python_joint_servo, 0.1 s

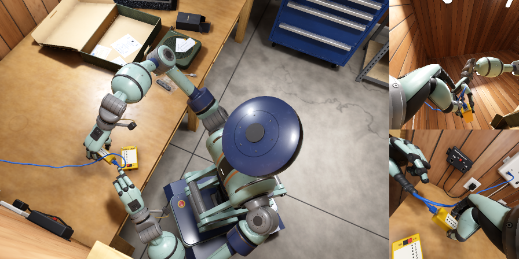R joints 144 43 -112 94 -67 68 -161, 535 -178 149, 6 -4 -100, 87 48 3, 26, tips 14 24 125, 25 64 126, 6 65 126, -10 42 56. L joints 55 17 -30 113 89 -25 -12, 483 -66 175, 19 -97 -15, -10 13 -99, 21, tips 15 -22 124, 15 -72 126, 6 -44 74, -10 -40 66. Torso joints 125. Camera 406 316 1142, -20 -42 -88, -94 35 4
right.servo_j([2.522, 0.755, -1.955, 1.649, -1.176, 1.193, -2.802])
right.gripper.move(0.026)
right.move_thumb(0.014, 0.024, 0.125)
right.move_index(0.025, 0.064, 0.126)
right.move_middle(0.006, 0.065, 0.126)
right.move_ring(-0.010, 0.042, 0.056)
left.servo_j([0.959, 0.293, -0.528, 1.979, 1.548, -0.436, -0.215])
left.gripper.move(0.021)
left.move_thumb(0.015, -0.022, 0.124)
left.move_index(0.015, -0.072, 0.126)
left.move_middle(0.006, -0.044, 0.074)
left.move_ring(-0.010, -0.040, 0.066)
torso.move(0.125)

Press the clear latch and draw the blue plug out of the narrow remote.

right.gripper.move(0.011)
right.move_thumb(0.018, 0.057, 0.113)
right.move_index(0.022, 0.047, 0.120)
right.move_middle(0.006, 0.049, 0.119)
right.move_ring(-0.010, 0.042, 0.057)
left.servo_j([0.974, 0.269, -0.537, 1.946, 1.584, -0.450, -0.295])
left.gripper.move(0.022)
left.move_thumb(0.015, -0.021, 0.124)
left.move_index(0.016, -0.072, 0.125)
left.move_ring(-0.010, -0.040, 0.067)
